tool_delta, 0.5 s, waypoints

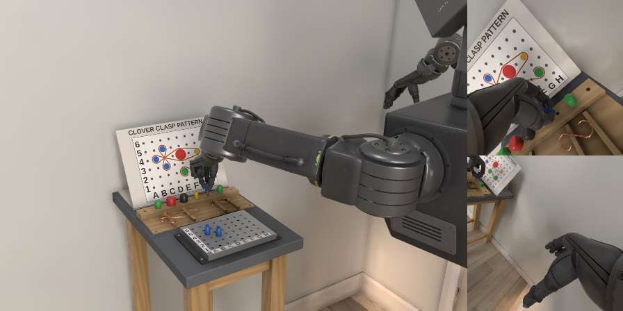R 478 345 1290, 0 100 0, -67 0 74, 81, tips 13 -10 103, 18 89 104, 3 90 105, -11 90 102, -24 88 86. L -69 546 1206, -1 100 0, 53 1 -85, 7, tips 13 -30 104, 20 -49 105, 5 -50 105, -8 -34 51, -18 -33 47. Base. Camera 1378, 0 35 94, 100 -1 0

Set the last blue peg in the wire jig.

R501499499500500500500 L447603475499501500493t501488497i499506499m500504498r500500497l500499497 B500500500
